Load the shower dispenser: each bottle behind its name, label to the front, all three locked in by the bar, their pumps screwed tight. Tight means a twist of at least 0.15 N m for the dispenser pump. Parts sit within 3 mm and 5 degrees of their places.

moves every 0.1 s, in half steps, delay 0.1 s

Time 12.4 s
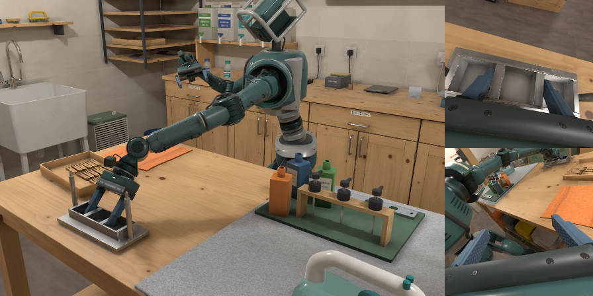C520 R466585705522531408404521484110e508611785 L417636490457571444419498558083e504579556

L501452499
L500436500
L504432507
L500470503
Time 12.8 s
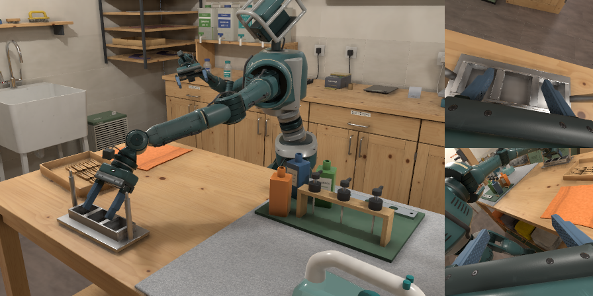C520 R466585705522531408404521484110e508611785 L417628490457571444419497558084e505576555

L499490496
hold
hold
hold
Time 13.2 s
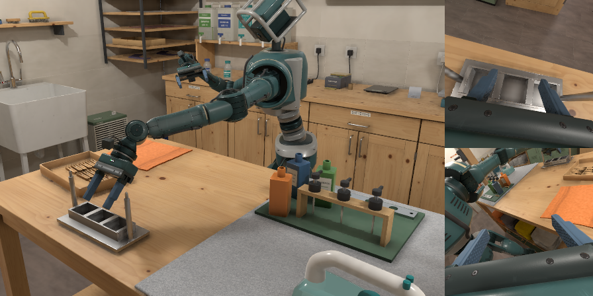C520 R466585705522531408404521484110e508611785 L417624490457571444419498559073e506575554

L500502500
L500500500500500500525
hold
hold
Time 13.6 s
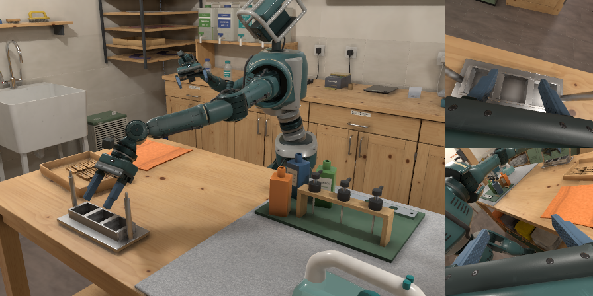C520 R466585705522531408404521484110e508611785 L417624490457571444419498559075e506575554

hold
hold
hold
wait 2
L501510501
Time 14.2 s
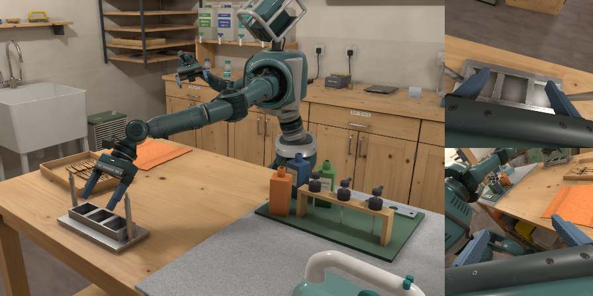C520 R466585705522531408404521484110e508611785 L417624490457571444419498559098e506575554

L501524501
L503540500
L499550499
L497546497499500499500
